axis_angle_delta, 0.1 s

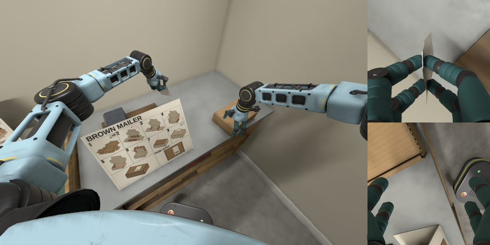R 556 -155 922, 5 2 -100, -93 -36 -6, 100, tips 19 -58 131, 19 58 131, -19 58 131, -19 -58 131. L 703 271 995, 46 -11 -88, -86 21 -47, 0, tips 18 0 130, 19 -12 130, -19 -8 131, -19 4 130. Base. Camera 128 18 1434, 61 12 -79, 20 -98 0

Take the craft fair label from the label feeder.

right position: 0.0 -0.1 0.0; rotation: 0.86 0.37 0.35 0.1; gripper: 10.0; index: 0.0 0.0 0.0; middle: 0.0 -0.1 0.0; ring: 0.0 0.0 0.0
left position: 0.0 -0.1 0.0; rotation: 0.93 0.37 0.03 0.1; gripper: 0.0; thumb: 0.0 -0.4 -0.2; index: 0.0 0.6 -0.3; middle: 0.0 1.3 -0.6; ring: 0.0 -1.2 -0.6
base: 1.6 -3.7 2.2
